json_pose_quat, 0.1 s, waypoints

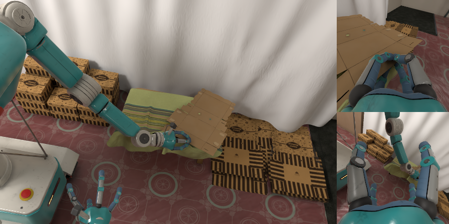R 457 -71 446, -31 94 -15, 90 25 -35, 126, tips 0 -73 123, 72 0 123, 0 72 123, -72 0 123. L 719 301 220, 89 34 -32, 45 -49 74, 0, tips 0 6 121, 6 0 123, 0 -5 125, -5 0 123. Camera 661 -401 1263, -4 63 -78, 99 15 7
{"right": {"position": [0.457, -0.071, 0.446], "rotation": [0.588, -0.546, -0.527, -0.279], "gripper": 0.126, "thumb": [0.000, -0.073, 0.123], "index": [0.072, 0.000, 0.123], "middle": [0.000, 0.072, 0.123], "ring": [-0.072, 0.000, 0.123]}, "left": {"position": [0.719, 0.301, 0.220], "rotation": [0.155, 0.654, 0.481, 0.563], "gripper": 0.000, "thumb": [0.000, 0.006, 0.121], "index": [0.006, 0.000, 0.123], "middle": [0.000, -0.005, 0.125], "ring": [-0.005, 0.000, 0.123]}}

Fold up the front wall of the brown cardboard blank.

{"right": {"position": [0.456, -0.071, 0.446]}, "left": {"position": [0.693, 0.274, 0.208], "rotation": [0.155, 0.654, 0.480, 0.564], "thumb": [0.000, -0.012, 0.108], "index": [-0.023, 0.000, 0.098], "middle": [0.000, 0.028, 0.095], "ring": [0.024, 0.000, 0.098]}}
